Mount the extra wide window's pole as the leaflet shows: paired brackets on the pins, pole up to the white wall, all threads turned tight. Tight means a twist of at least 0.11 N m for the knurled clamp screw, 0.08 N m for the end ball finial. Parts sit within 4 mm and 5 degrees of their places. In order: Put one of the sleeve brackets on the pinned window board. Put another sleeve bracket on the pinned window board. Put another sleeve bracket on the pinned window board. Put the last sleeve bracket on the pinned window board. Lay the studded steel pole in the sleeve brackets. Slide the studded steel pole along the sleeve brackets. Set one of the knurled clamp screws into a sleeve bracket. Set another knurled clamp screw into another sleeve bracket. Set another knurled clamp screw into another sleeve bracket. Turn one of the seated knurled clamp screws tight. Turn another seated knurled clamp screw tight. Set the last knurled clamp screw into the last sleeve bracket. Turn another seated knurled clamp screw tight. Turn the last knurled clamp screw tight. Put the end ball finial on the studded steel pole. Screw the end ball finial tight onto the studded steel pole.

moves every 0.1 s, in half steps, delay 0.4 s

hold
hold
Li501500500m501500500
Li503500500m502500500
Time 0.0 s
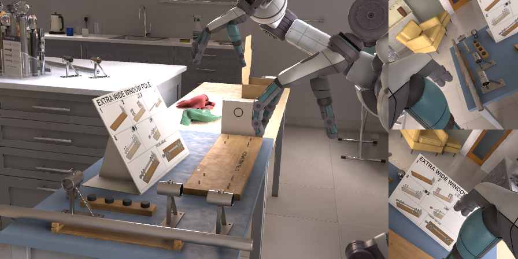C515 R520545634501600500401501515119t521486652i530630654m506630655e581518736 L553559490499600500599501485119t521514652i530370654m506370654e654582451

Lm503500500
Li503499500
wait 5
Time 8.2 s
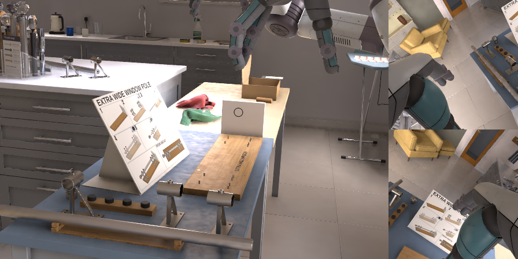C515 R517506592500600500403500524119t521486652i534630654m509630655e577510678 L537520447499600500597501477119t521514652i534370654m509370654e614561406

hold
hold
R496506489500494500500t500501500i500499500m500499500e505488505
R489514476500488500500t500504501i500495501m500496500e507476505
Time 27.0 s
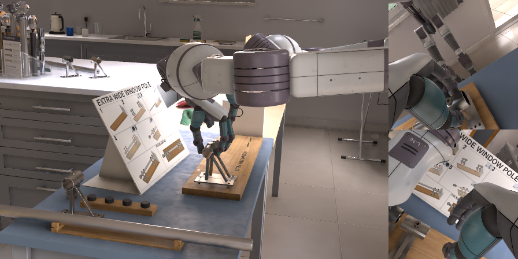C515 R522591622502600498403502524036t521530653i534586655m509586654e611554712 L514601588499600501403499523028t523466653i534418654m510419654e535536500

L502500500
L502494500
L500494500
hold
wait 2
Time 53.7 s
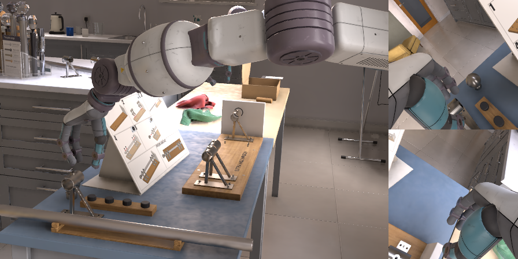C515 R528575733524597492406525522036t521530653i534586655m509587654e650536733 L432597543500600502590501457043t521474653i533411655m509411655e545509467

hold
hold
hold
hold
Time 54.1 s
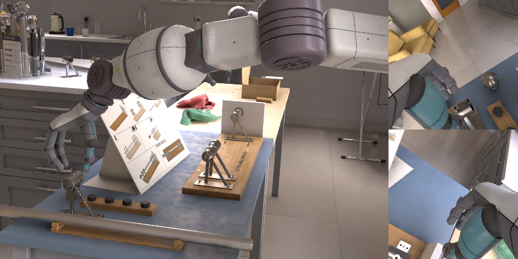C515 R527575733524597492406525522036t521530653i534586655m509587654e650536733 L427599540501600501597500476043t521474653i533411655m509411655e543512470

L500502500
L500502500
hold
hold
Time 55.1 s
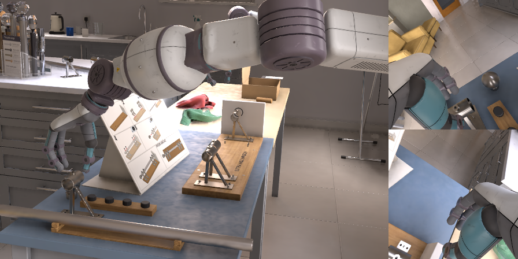C515 R528575733524597492406525522036t521530653i534586655m509587654e650537733 L427599540500600501597500476043t521474653i533411655m509411655e543512471

L500526500t500497500i500503500m500502500
Lt500494500i500506500m500506500
Lt500494500i500506500
L500498500t500495500i500506500m500506500
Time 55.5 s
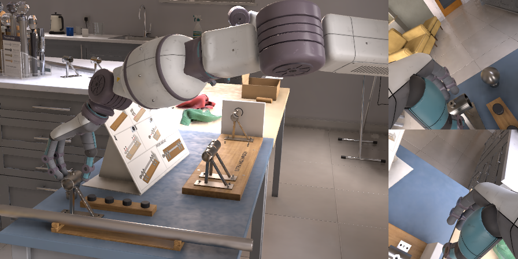C515 R527575733524597492406525522036t521530653i534586655m509587654e650537733 L427605539500600501597501477043t521474653i533411655m509411655e542515471

Lt500495500i500506500m500506500
Lt500497499i500503499m500502499
Lt501489497i499505498m500504497
Lt502482495i499508497m500507496
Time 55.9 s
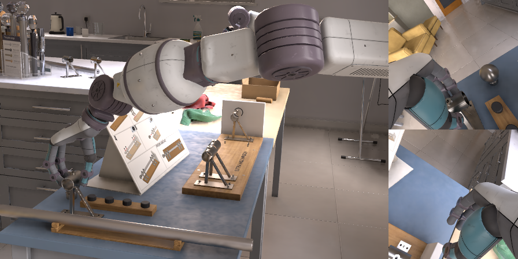C515 R528575733524597492406525522036t521530653i534586655m509587654e650537733 L427608539499600501597501477032t521468653i533416655m509416655e542517471

L500500500t502480495i499509498m500509497
Li499510497
hold
L500496500m499509497
L500490500
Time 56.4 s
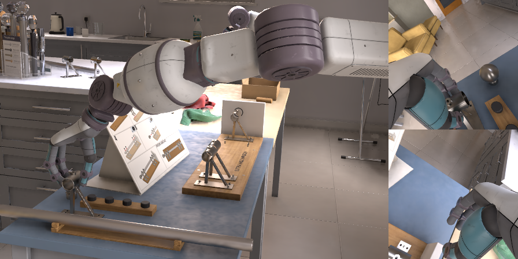C515 R527575733524597492406525522036t521530653i534586655m509587654e650537733 L427608539500600501597501477028t522466653i533418654m509418654e542517471

L500478500
L500468500e504480497
L500464500
L502468502
L502482502
hold
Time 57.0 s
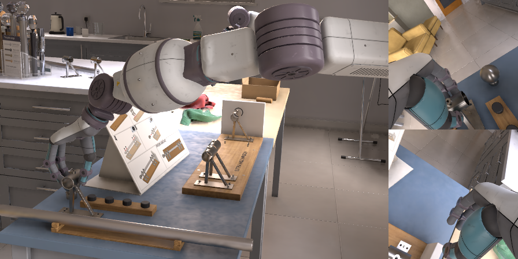C515 R527575733524597492406525522036t521530653i534586655m509587654e650537733 L427606539500600501597501478028t522467653i534419654m509418654e542516471

L500498498
hold
hold
hold
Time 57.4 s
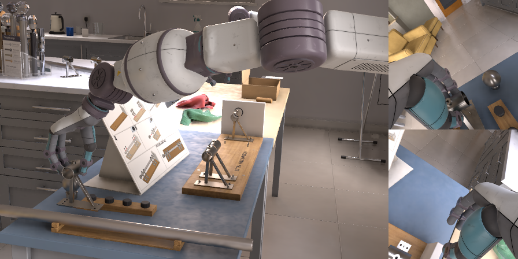C515 R528575733524597492406525522036t521530653i534586655m509587654e650537733 L427601539499600501597501477028t522467653i534419654m509418654e543513470

L500496500
hold
hold
hold
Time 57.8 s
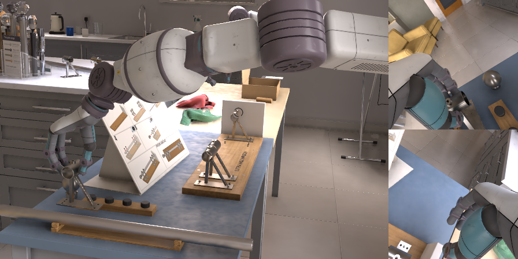C515 R527575733524597492406525522036t521530653i534586655m509587654e650537733 L427600539499600501597501477028t522467653i534419654m509418654e543513470

L500486500
L502472500
L502448502
L507434503e509464492
L518424509e510456488
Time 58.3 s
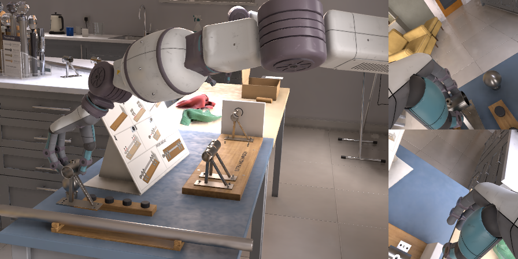C515 R527575733524597492406525522036t521530653i534586655m509587654e650537733 L427600539499600501597501477028t522467653i534419654m509418654e543513470

L532424516e517452482
L552432526
L567434540
L579444552
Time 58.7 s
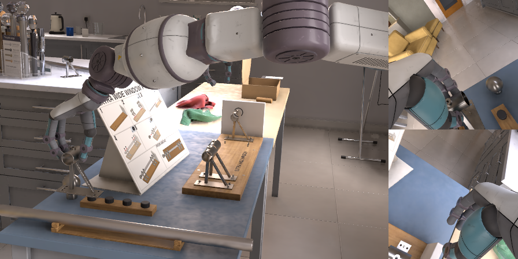C515 R527575733524597492406525522036t521530653i534586655m509587654e650537733 L427590539499600501597501478028t522467653i534419654m509418654e544509469

L581452561e515454495
L581460572e510454508
L582464578t501480494i499509498e505462515
L581468582e502464522
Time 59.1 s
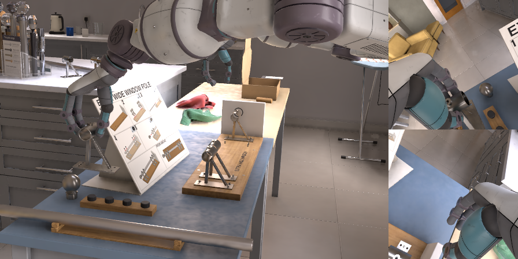C515 R527575733524597492406525522036t521530653i534586655m509587654e650536733 L439576546499600501597501477028t522467653i534419654m509418654e548499464

L579476580e498470529
L575478579498500498500e497468535
L571480580e494470542
L571484584e493472546
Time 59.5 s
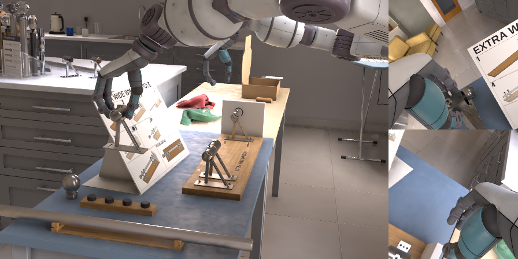C515 R527575733524597492406525522036t521530653i534586655m509587654e650537733 L456568561499600501597501477028t521467653i534418654m509418654e551490464

L573484590e492474551
L575488591e491474559
L575490591500500498500e492474563
L573492592e491478569
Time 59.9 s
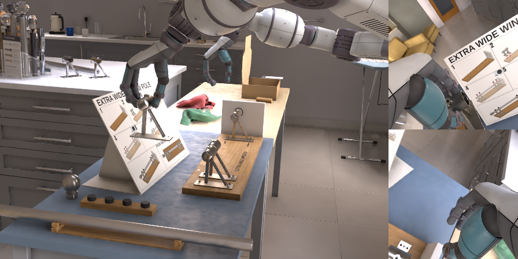C515 R527575733524597492406525522036t521530653i534586655m509587654e650537733 L471564577499600500597501478028t521466653i534418655m509418654e550484471

L571494594e491480571
L569498594500500498500e493480579
L570498596e494482585
L567500593500502498500e496488582
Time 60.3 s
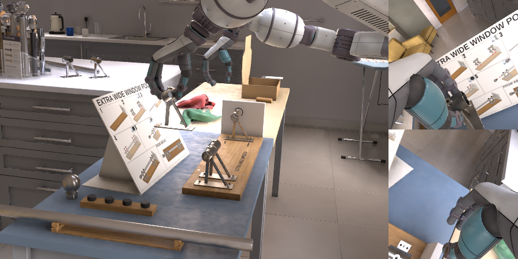C515 R527575733524597492406525522036t521530653i534586655m509587654e650537733 L486562596500600500597500478028t521466653i534418655m509418654e548479482

L562502590e498490582
L562506590e499494588
L564504596e502496593
L564508598e505500597
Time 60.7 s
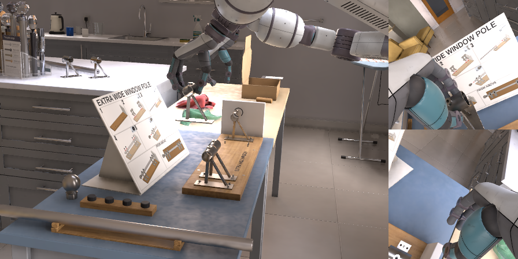C515 R527575733524597492406525522036t521530653i534586655m509587654e650537733 L500562616500600499597500478028t521466653i534418655m509418654e547475499

L562512600e507504600
L560512600e512506602
L558516599e516508601
L553518594e517514597
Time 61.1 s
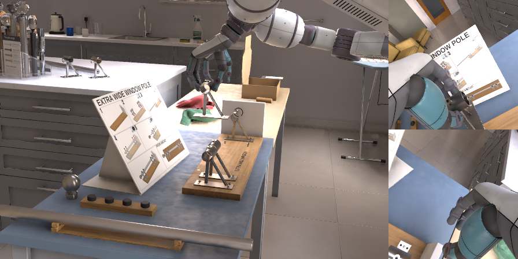C515 R527575733524597492406525522036t521530653i534586655m509587654e650537733 L513563635501600499597499477028t521466653i534418655m509418654e546473517

L549520592e514526593
L547526593e500562584
L546532597e489600582
L539542596e487628580
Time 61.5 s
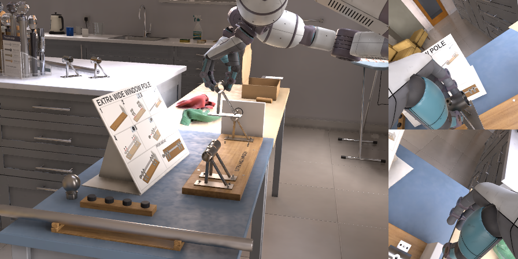C515 R527575733524597492406525522036t521530653i534586655m509587654e650537733 L525566655501600499597499477028t521466653i534418655m509418654e548474537

Re500502500 L531546596500500500500e497636580
L523552587e504640575
L517556574e510634563
L510556551502500500500e510612541
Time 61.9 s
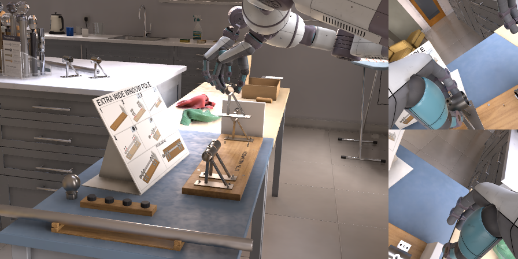C515 R528575733524597492406525522036t521530653i534586655m509587654e650537733 L534572675501600499597498477028t521466653i534418655m509418654e549486556

L505554527e509588523
L500544510e504570507
L502544502e502566502
L502544500e500554500
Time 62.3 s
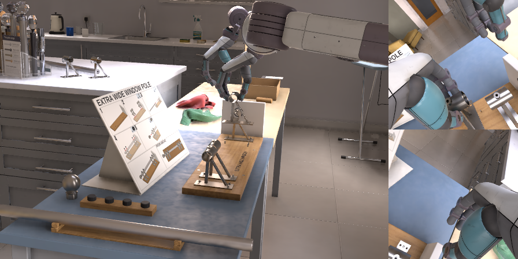C515 R528575734524597492406525522036t521530653i534586655m509587654e650537733 L538583692502600498597497477028t521466653i534418655m509418654e549514571

L500536500e502530500
L500530500e502520500
L500516500e500506500
hold
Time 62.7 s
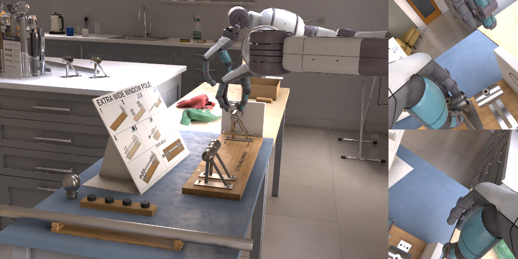C515 R527575733524597492406525522036t521530653i534586655m509587654e650537733 L538593694502600498597497477028t521466653i534418655m509418654e550531574

hold
hold
hold
L500502500
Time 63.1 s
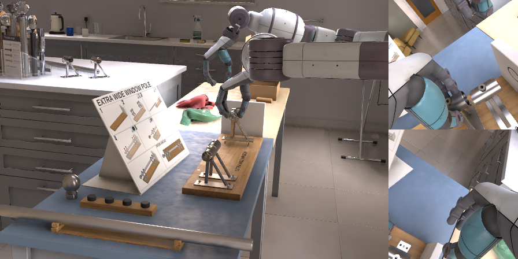C515 R528575733524597492406525522036t521530653i534586655m509587654e650537733 L538599695502600499597498477028t521466653i534418655m509418654e551535574

L500502498
L500506498500500502500e499512496
L499506496e501526496
L500510498e501528496
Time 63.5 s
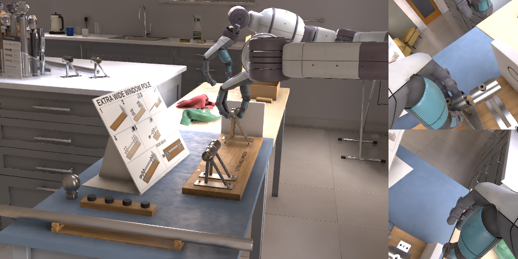C515 R527575733524597492406525522036t521530653i534586655m509587654e650537733 L538599695502600499597498477028t521466653i534418655m509418654e551535574

L500510498e502524498
L500510500e502518498
L500504500
hold
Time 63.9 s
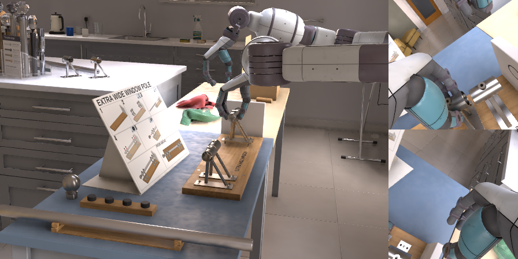C515 R527575733524597492406525522036t521530653i534586655m509587654e650537733 L538600694501600499597499477028t521466653i534418655m509418654e551538574

Lt502481495i499510497
hold
hold
R500488500 L500502500
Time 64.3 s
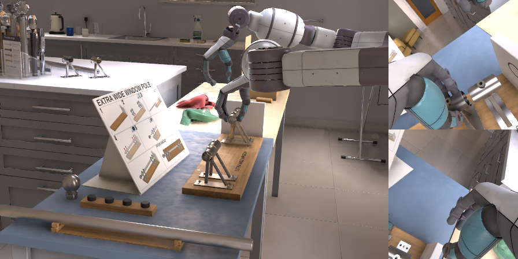C515 R527575733524597492406525522036t521530653i534586655m509587654e650537733 L538602694501600499597499477028t521466653i534418655m509418654e551542573

R500472500 L500506500
R500448500 L502508500
R500430498 L502508500t502485496i499507498m500506498
R502416498e481472498 Lt501495499i500502499m500502499
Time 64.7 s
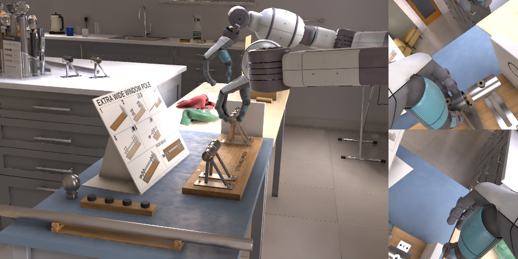C515 R528575733524597492406525522036t521530653i534586655m509587654e650537733 L538602694501600499597499477028t521466653i534419654m509418654e551542573

R500408498e477466496 Lt500501500i500499500m500499500
R500406500e479466496
R499408494e476468494 Lt500501500m500499500
R498410482 Lt500501500i500499500
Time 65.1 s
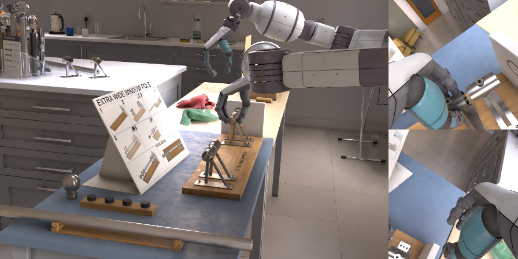C515 R527564733524597492406525522036t521530653i534586655m509587654e649535733 L538604694501600499597499477028t521466653i534418654m509418654e551543573

R495410464500500502500 L500498500t500503500i500497500m500497500
R494420440 L500490498t500505500i500495500m500496500
R493430422503500504500 L498476498t500504500
R492442408503500504500 L490462492502502500500t500502500
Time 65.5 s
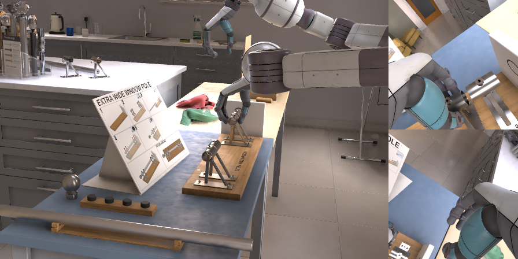C515 R527545732524597492406525522036t521530653i534586655m509587654e645528732 L538604694501600499597499477032t521468653i534417654m509416654e551543573

R492452398503500504500e476482490 L478456484502506500500t500498500i500501500m500501500
R491462392501500504500e473482489 L456464464500512500500t500495500i499502500m500502500e470476449
R490470388501500506500e469486488 L438480445500518500500t500498500i500501500e461482426
R487480384e464492485 L428494426500522500500t500497500i500501500m500502500e455490405
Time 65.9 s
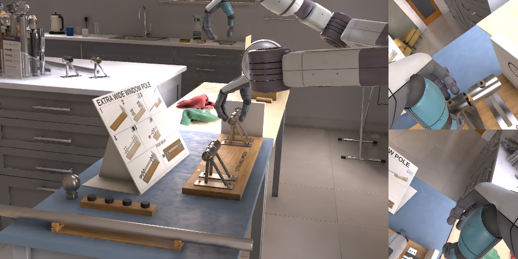C515 R526529720521597493405522522036t521530653i534586655m509587654e639523730 L538601694501600499597499477040t521473653i534412654m509412655e551542573

R489486382501500504500 L429502418500524500500t500501500m500499500e457500396
R489490382501500504500 L432506411500524500500m500499500e462504389
R491492383501500506500 L433508407502524498500m500499500e467506382
R491498383501500506500 L436510402502526498500e472506379
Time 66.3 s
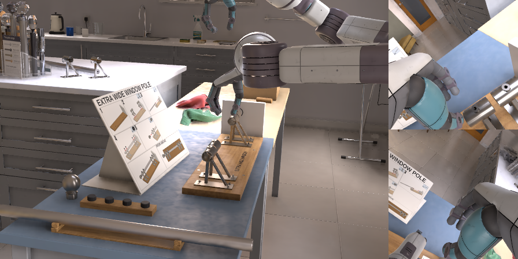C515 R525521698518598495404518522036t521530653i534586655m509587654e634520728 L529594686500600499595499468035t521469653i534413654m509414654e546538564

R489506382501500504500 L438510400500526500500e478506380
R489510382501500504500 L438508400500526500500e485504383
R489514384501500504500 L440510400500526498500e492504385
R490518386501500506500 L444510399500526498500e497502391
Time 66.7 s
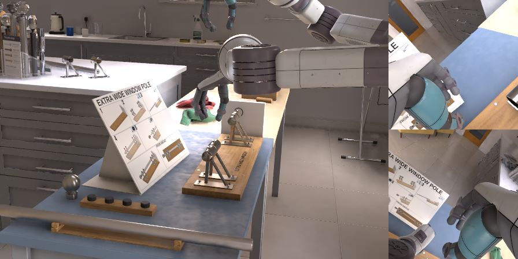C515 R523520673514599496404515523036t521530653i534586655m509587654e625518724 L515596667500600499588500452036t521470653i534414654m509413655e538538541

R490524388 L445510399500524500500e503502389
R493532389501500504500 L447510396502524500500e506504397
R491536394501500506500 L447510396502524498500e511502400
R492544396 L450510400500524498500e513504412
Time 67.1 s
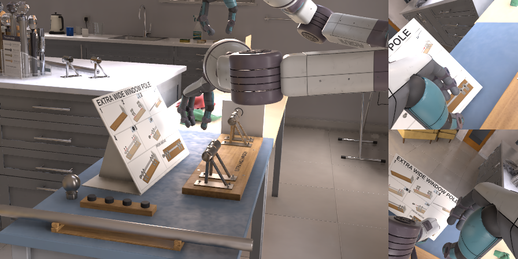C515 R520522649511599497403511523036t521530653i534586655m509587654e614517717 L503597646500600499577500436036t521470653i534414654m509413655e535539517

R493550400501498504500 L453510403500524500500e516502417
R491562404501500506500 L454512401500524500500e519504419
R492570410501500506500 L451512395500526498500e521504422
R494580420501500504500 L453512393500526498500e523510428
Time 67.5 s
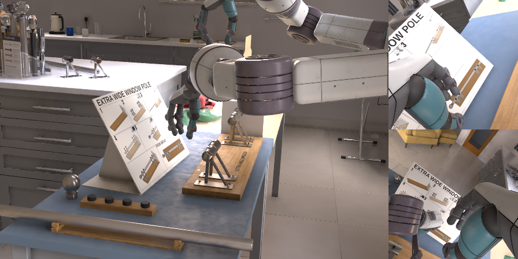C515 R519529627507600498403507524036t521530653i534586655m509587654e602518709 L492599625500600500564500423036t521470653i534414654m509413655e536539496

R495582432501500504500 L453510393500526500500e524510434
R497590452501500504500 L456514392500526500500e523514440
R498584468501500504500 L456514392500526500500e522514447
R499580486 L456514392500526498500e522516455
